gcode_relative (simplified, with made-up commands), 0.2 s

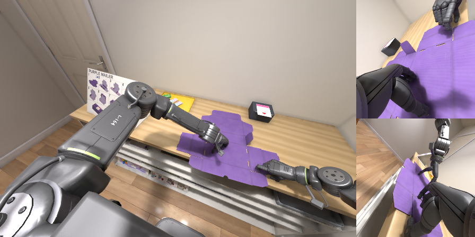R 464 -252 12, 18 20 -96, 17 96 23, 32, tips 13 9 91, 13 70 92, 5 37 62, -8 34 56, -18 33 50. L 522 -48 14, 1 0 -100, -77 63 -1, 69, tips 12 1 104, 18 -80 105, 3 -80 104, -10 -81 102, -23 -80 90. Base. Camera 127 29 565, 67 26 -70, 37 -93 0

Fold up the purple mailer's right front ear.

T1 G91 G1 X-0.4 Y5.5 Z-3.5
T2 G91 G1 X0.3 Y0.2 Z-0.2 A0.0 B0.0 C0.0 S68.0
